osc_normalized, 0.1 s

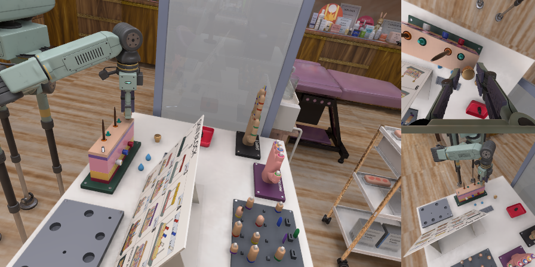R 621 -55 164, 0 0 -100, -46 89 0, 34. Camera 986 -801 622, -12 84 -53, 96 23 14

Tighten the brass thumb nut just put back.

[-0.003, 0.002, 0.002, 0.001, 0.001, 0.040, 0.63]
